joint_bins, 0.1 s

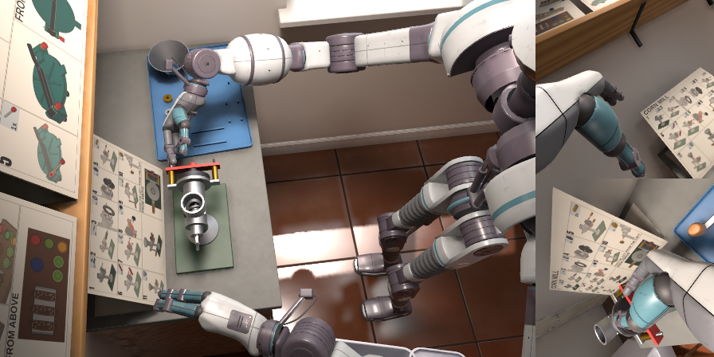R joints 39 33 -20 87 87 -70 85, 747 -145 1070, -3 100 -1, 57 1 -82, 20, tips 22 30 153, 22 87 155, 9 54 93. L joints 46 72 -40 120 32 -29 47, 695 301 1217, 60 -22 -77, -72 26 -64, 119, tips 21 14 152, 30 -130 154, 6 -130 154. Torso joints 568. Base. Camera 571 515 2225, -4 -44 -90, -100 8 0

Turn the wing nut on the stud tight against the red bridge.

130 127 128 125 128 128 127 41 128 128 128 128 128 128 128 128 128 128 128 128 128 128 128 128 255 128 128 128 128 128 128 128 128 128 128 128 128 128
